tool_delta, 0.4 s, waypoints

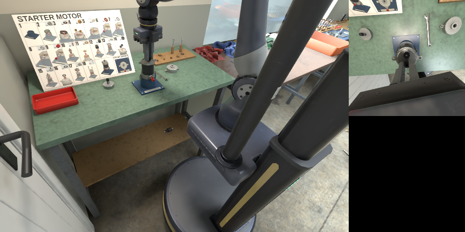R -80 346 726, 1 100 0, 70 0 72, 14. Base. Camera 1353, 6 69 72, 100 -9 0

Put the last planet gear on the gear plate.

R500501503500501500496
